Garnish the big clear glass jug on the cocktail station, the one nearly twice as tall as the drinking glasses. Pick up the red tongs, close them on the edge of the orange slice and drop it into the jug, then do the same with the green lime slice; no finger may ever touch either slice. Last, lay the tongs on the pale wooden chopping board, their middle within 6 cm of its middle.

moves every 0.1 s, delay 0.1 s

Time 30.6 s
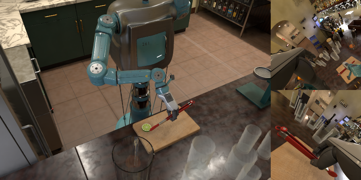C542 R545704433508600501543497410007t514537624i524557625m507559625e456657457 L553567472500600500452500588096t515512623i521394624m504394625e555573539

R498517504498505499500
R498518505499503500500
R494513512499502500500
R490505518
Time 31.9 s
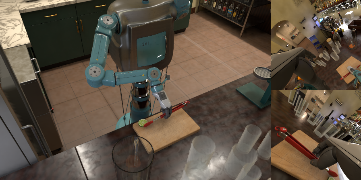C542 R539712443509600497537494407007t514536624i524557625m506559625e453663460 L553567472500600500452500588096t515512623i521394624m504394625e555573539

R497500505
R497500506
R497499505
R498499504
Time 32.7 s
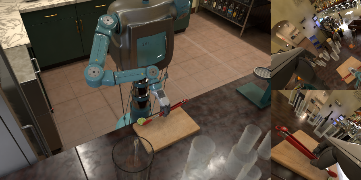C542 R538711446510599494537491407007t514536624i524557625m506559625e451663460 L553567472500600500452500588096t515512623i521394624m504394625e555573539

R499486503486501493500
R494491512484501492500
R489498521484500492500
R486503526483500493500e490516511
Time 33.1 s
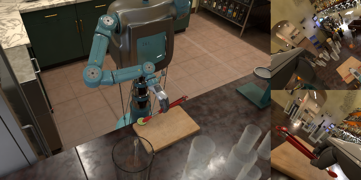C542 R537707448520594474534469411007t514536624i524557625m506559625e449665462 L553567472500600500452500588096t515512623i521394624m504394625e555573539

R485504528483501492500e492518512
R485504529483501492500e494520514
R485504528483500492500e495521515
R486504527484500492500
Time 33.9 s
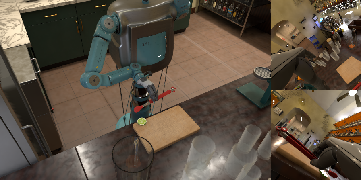C542 R526709468537569437522428434007t514536624i524557625m506559625e442681474 L553567472500600500452500588096t515512623i521394624m504394625e555573539

hold
hold
hold
R500502500495500498500t502511496i499495498m500496498e497506507
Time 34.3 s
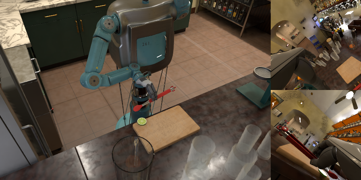C542 R525709469538567436521426436007t515536624i524557625m506558625e442683476 L553567472500600500452500588096t515512623i521394624m504394625e555573539

R499505501491500496500t501504499i500498500m500499500e495512514
R498507502489500495500t500499500i500501500m500501500e495513517
R498506502489500494500t500499500i500501500m500501500e496512516
R498505502489500495500t500499499i500502499m500502499e499510512
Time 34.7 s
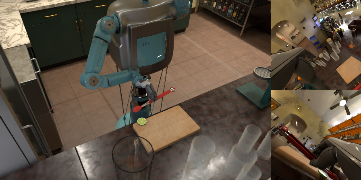C542 R525711469541556428516418445013t514532625i525559626m506560625e440687481 L553567472500600500452500588096t515512623i521394624m504394625e555573539

R498505502489500495500t500501499i500501499m500501499
R499506502489500495500t500499499i499505500m500504500e502509510
R499506502490501495500t501496499i500509500m500509500e501510513
R499505501491501496500i499509499m499508499e502508511
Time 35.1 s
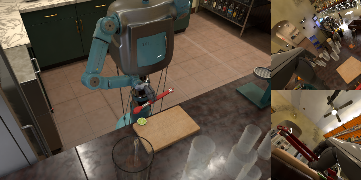C542 R525713469545540420510409459026t514525625i524565626m507566626e440690485 L553567472500600500452500588096t515512623i521394624m504394625e555573539

R499505501492500496500t501501498i499506499m499506499e501507510
R499504500492500496500e501507510
R499504501492500497500t501508499i499498500m500498500e502507510
R499503501493500497500t501513499i500493500m500493499e503506508
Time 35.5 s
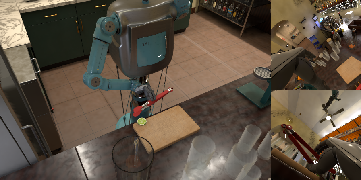C542 R524714469547527416504404471039t515520624i524573625m506575625e440694490 L553567472500600500452500588096t515512623i521394624m504394625e555573539

R499504502494500497500t501518497i500490499m500490498
R499503500495500497500e502505508
R500502500496500498500t500512497i499493498m500494498
R500502501497500499500t500506499i500497500m500498500
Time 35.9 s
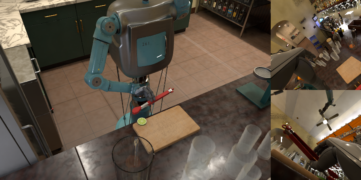C542 R524715470548518414500402479019t515532623i524566625m506566624e442696493 L553567472500600500452500588096t515512623i521394624m504394625e555573539

R500502500497500499500t500502500i500499500m500500501
R499501500498500499500t499500500i500501500m500502501
R499500500t499500500i500501500
R500500500t500501500m500501500
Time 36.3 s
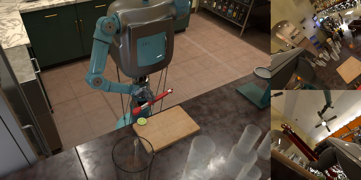C542 R524716470548514413498402483024t514529624i524567625m506568625e443697494 L553567472500600500452500588096t515512623i521394624m504394625e555573539

Rt500501500
Ri500500501
Rm501500500
Rt501503500
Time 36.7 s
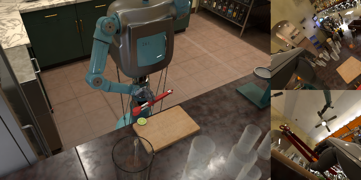C542 R524716470548514413498402483029t514525625i524569626m506570625e443697495 L553567472500600500452500588096t515512623i521394624m504394625e555573539

Ri500499499
Rm500499500
R501500498
R502501496
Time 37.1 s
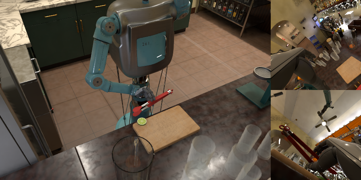C542 R524716470548514413498402483031t514524625i524569625m507571625e443697494 L553567472500600500452500588096t515512623i521394624m504394625e555573539

R504501492i500499500
R506501489500501500500t501504499
R508502487
R509502487
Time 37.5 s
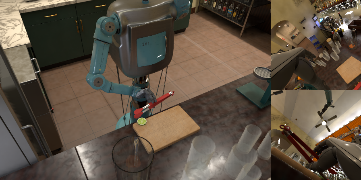C542 R526716466547514413498402483032t515523625i524569626m507571626e444697494 L553567472500600500452500588096t515512623i521394624m504394625e555573539

R508502487
R507501488
R505501491
R503501495
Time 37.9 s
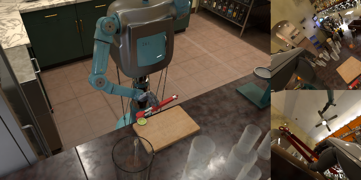C542 R529717461547514413498402483032t515523625i524569626m507571626e447697492 L553567472500600500452500588096t515512623i521394624m504394625e555573539

R501501498
hold
hold
R501500499t500506499m499498499
R502500497t500511498i499496499m499495499
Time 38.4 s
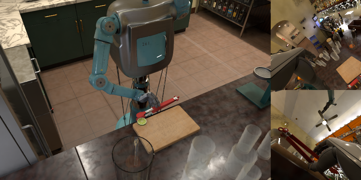C542 R530718460547514413498402483032t515523625i524569626m507571626e448697492 L553567472500600500452500588096t515512623i521394624m504394625e555573539

R502501496t501517496i499493498m499493498
R501501497t502519495i499491498m500492498
R501502498m500493498
R501502499t501511497i499493498m500494498
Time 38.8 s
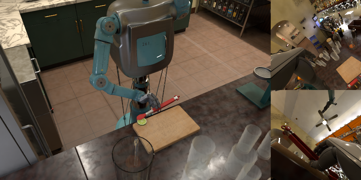C542 R530718458547514413498402483015t515534623i524564624m506565624e449697492 L553567472500600500452500588096t515512623i521394624m504394625e555573539

Ri499493498m500494498
R500501500t501510497
Rt502511497
Rt502512496m500496499
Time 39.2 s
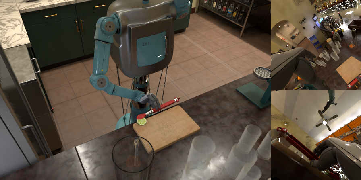C542 R531719458547514413498402483012t514534623i523561624m506562623e449697492 L553567472500600500452500588096t515512623i521394624m504394625e555573539

hold
R500499500
R499493501
R499486502
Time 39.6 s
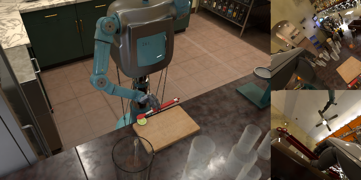C542 R531718458547514413498402483012t514535623i523561624m506562624e449697492 L553567472500600500452500588096t515512623i521394624m504394625e555573539

R498481503
R498478503
R498480503
R499485502
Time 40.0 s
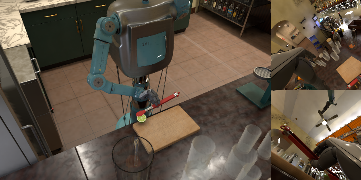C542 R530710459547515413498402482012t515535623i523562624m506562624e445695490 L553567472500600500452500588096t515512623i521394624m504394625e555573539

R499492501
R500497501
hold
hold
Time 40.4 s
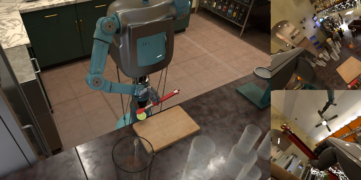C542 R530707460547514413498402482012t515535623i523562624m506562624e444694489 L553567472500600500452500588096t515512623i521394624m504394625e555573539

R499491494501499500500
R497480488502499499500
R495468481502498499500
R495460476503497499500e482478479
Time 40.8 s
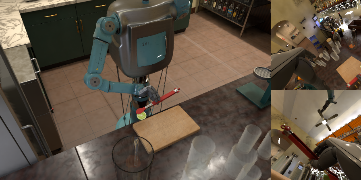C542 R529702457548516414497402480012t515535623i523562624m506562624e442693488 L553567472500600500452500588096t515512623i521394624m504394625e555573539

R494455473503497499500e481474478
R493453472503497498500e481473480
R493452472503497498500e482472482
R493452472503497498500e483471483
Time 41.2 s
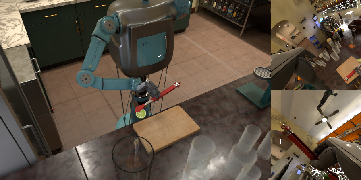C542 R527683445552519417497403476012t515535623i523562624m506562624e434682479 L553567472500600500452500588096t515512623i521394624m504394625e555573539

R494452472503497499500e484470485
R494452472503497499500e485470487
R493452472503497498500t500511497i500494499e486470489
R493453471504497498500e486469491
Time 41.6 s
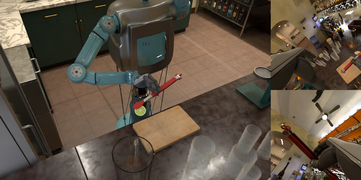C542 R524663433556522420496405471012t515535623i523562624m506562624e427669473 L553567472500600500452500588096t515512623i521394624m504394625e555573539

R492455469504497499500e487469492
R492457466504497498500t500513496i499494498m499495498e488470495
R490462461504496498500
R489467457505496498500
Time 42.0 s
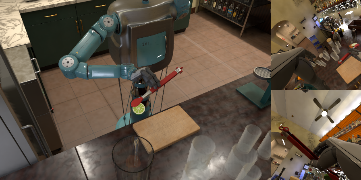C542 R522645420561526425495407464012t514535623i524561624m506562624e421656469 L553567472500600500452500588096t515512623i521394624m504394625e555573539

R488475452506496498500
R488482449507495497500
R488490446507494497500
R488495446506495497500
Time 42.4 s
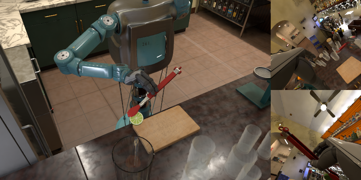C542 R517635399567530432495411455012t514535623i524561624m506562624e418649469 L553567472500600500452500588096t515512623i521394624m504394625e555573539

R488497448506495498500e511497491
R489499452506495498500e514498490
R491500462505497499500
R494502474504498499500
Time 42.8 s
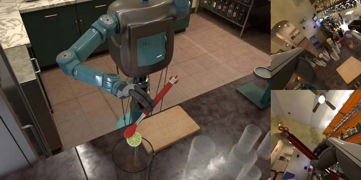C542 R513633379573533441496415447012t514535623i524561624m506562624e422647465 L553567472500600500452500588096t515512623i521394624m504394625e555573539

R497501486
hold
hold
hold
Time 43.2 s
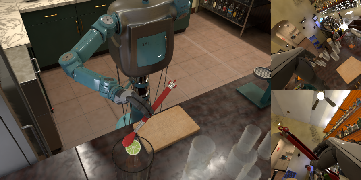C542 R512633374574534442496417445012t514535623i524561624m506562624e426648464 L553567472500600500452500588096t515512623i521394624m504394625e555573539

hold
R500507501t501507498i499497499m500498499
R500514502t499500500i500499500m500499500
R500521503t500499500i500501500m500501500
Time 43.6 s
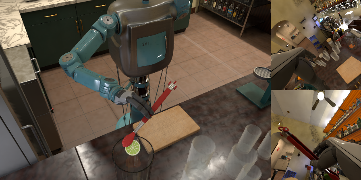C542 R512635374574534442496417445013t514534624i524561624m506562624e426649464 L553567472500600500452500588096t515512623i521394624m504394625e555573539

R499522504t500499500i500502500m500502500
R499520504t501501499
R499515502t501503499
R500508501
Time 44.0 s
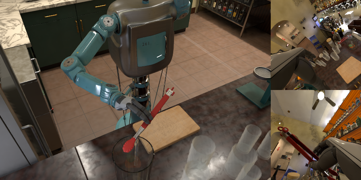C542 R511644375574534442496416445023t513527625i524564625m506566624e426656466 L553567472500600500452500588096t515512623i521394624m504394625e555573539

Rt501507498
Rm500498499
Rt501508498
Rt500508498i500498499
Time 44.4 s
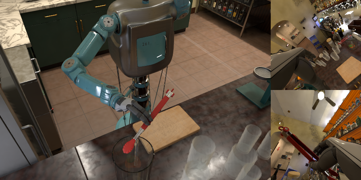C542 R511645376574534442496416445022t514529624i524565625m506566624e426658467 L553567472500600500452500588096t515512623i521394624m504394625e555573539

Rm500498499
Rt500508498
R500498500t502503500i500502501m501501501
R503489502t503506499i499500500m501499500
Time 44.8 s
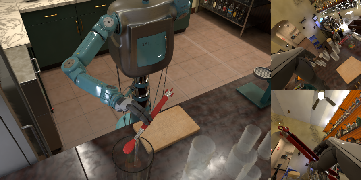C542 R511645375574534442496416445020t513530624i524564624m506566624e426658467 L553567472500600500452500588096t515512623i521394624m504394625e555573539

R506479506t503511498i499496500m500496499
R508470516501500502500t502514496i499493499m500493498
R508468527503500505500i499494498
R504480539507500510500t500511497i499493498m500494498
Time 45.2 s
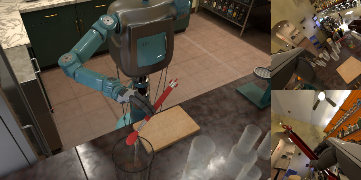C542 R514636380573536442497417444014t515535623i523563625m506563624e424650465 L553567472500600500452500588096t515512623i521394624m504394625e555573539

R501497548510500514500e475462512
R502512548511500515500i500495499e481473511
R506520543512500515500t501508498i500495499m500497499
R511528536512500516500
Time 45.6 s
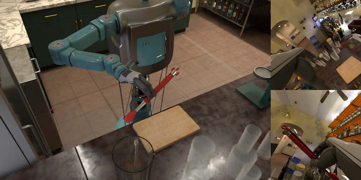C542 R515637399564557448512426434008t514537623i523560624m506560623e415635469 L553567472500600500452500588096t515512623i521394624m504394625e555573539

R514533531512500516500m500496500
R516536528511500516500t501509497i499495499m499496499
R516537527511499516500t501510497m499495499
R516537526511500515500e520497486
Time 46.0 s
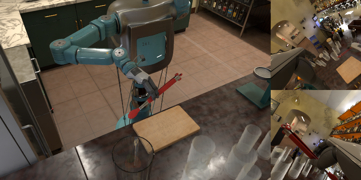C542 R520652413548578459527442423007t514537623i523559624m506560624e417633467 L553567472500600500452500588096t515512623i521394624m504394625e555573539

R516537526512500515500i500494499
R516538526512500516500i500494498
R517539526511500516500t501511497m500495498
R518542522511500515500
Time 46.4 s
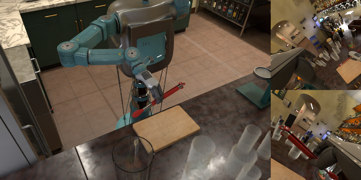C542 R526669424528592473538464415007t514537623i524558625m506559624e427633461 L553567472500600500452500588096t515512623i521394624m504394625e555573539

R519545517511500514500e539506485
R521548510510500513500t501512496m500494498e541509487
R521548505508500512500e541512490
R520548502507500511500e539515493
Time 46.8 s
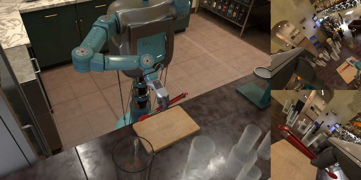C542 R533689431508599488543485411007t514537624i524558624m506559625e443636455 L553567472500600500452500588096t515512623i521394624m504394625e555573539

R518544499506500509500
R513536499505501506500
R508529499503500504500
R504524500501500502500
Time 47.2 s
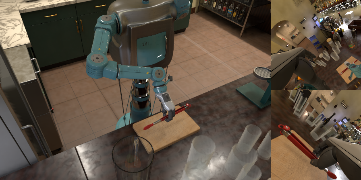C542 R539706432496600496544498410007t514537624i524558624m506559625e457642453 L553567472500600500452500588096t515512623i521394624m504394625e555573539

R502522500
R501520500500500500500
R501518500
R500511500e503502500
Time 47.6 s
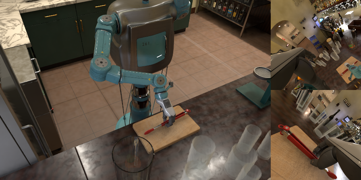C542 R540715432495600497544499410007t514537624i524558624m506559625e460648454 L553567472500600500452500588096t515512623i521394624m504394625e555573539

Re501499500
hold
hold
Rt501506498i499497499m500497498
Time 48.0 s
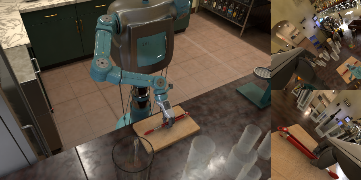C542 R540717432495600496544499410007t514537624i524558624m506559625e461648454 L553567472500600500452500588096t515512623i521394624m504394625e555573539

Rt499500500i500499500m500499500
Rt500499500i500501500m500501500
Rt500499500i500502500m500502500
Rt500500499i500502500m500502500
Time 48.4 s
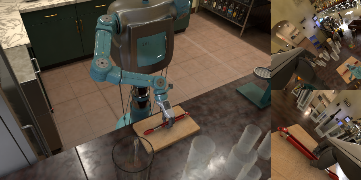C542 R540717432495600497544499410013t513532625i524560625m507561625e461648454 L553567472500600500452500588096t515512623i521394624m504394625e555573539

Rt500501499i500502500m500502500
Rt501494499i500508500m500508500
Rt501487499i500516499m500515499
Rt502481499i500523499m499521499
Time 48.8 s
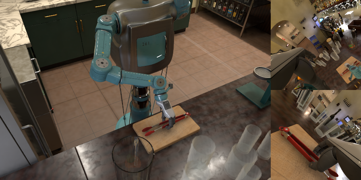C542 R540717432495600497544499410029t514524625i524568625m507569625e461648454 L553567472500600500452500588096t515512623i521394624m504394625e555573539

Rt502479498i499526498m499524498
Rt501481499i499515500
Rt500492500i500503501m500505500
Rt499500501m501498501
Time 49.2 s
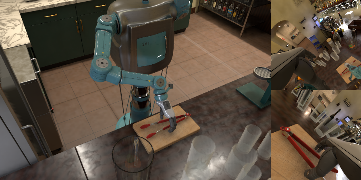C542 R540717432495600497544499410079t516500623i523594624m506594624e461648454 L553567472500600500452500588096t515512623i521394624m504394625e555573539

hold
Rm500498501
Rt500502500
R500495500t500501500
R500486500
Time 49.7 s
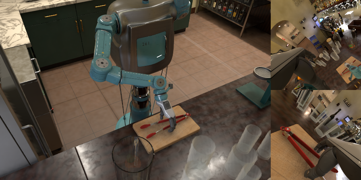C542 R540717432495600497544499410073t515503624i524591625m506591625e461648454 L553567472500600500452500588096t515512623i521394624m504394625e555573539

R500474501
R498464504
R495458510e492477497
R492456515e490475498
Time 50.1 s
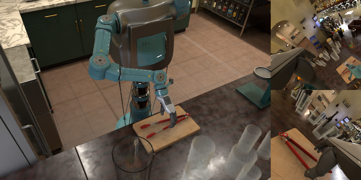C542 R540707432495600496544499410072t515503624i524591625m506591625e459644454 L553567472500600500452500588096t515512623i521394624m504394625e555573539

R490457518
R490461518
R492467515
R494476511
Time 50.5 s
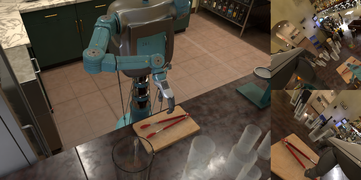C542 R536689439495600496544499410072t515503624i524591625m506591625e454635453 L553567472500600500452500588096t515512623i521394624m504394625e555573539

R497485507
R499494503
hold
hold
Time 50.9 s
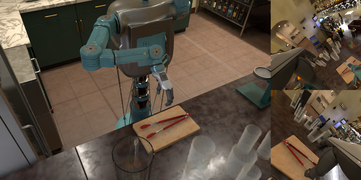C542 R534682443495600496544499410072t515503624i524591625m506591625e453632453 L553567472500600500452500588096t515512623i521394624m504394625e555573539

hold
hold
hold
hold
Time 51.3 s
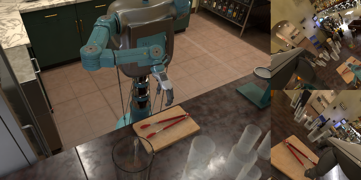C542 R534682443495600497544499410072t515503624i524591625m506591625e453632453 L553567472500600500452500588096t515512623i521394624m504394625e555573539

hold
hold
hold
hold
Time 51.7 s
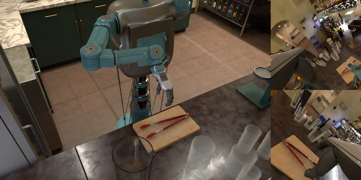C542 R534682443495600497544499410072t515503624i524591625m506591625e453632453 L553567472500600500452500588096t515512623i521394624m504394625e555573539

done
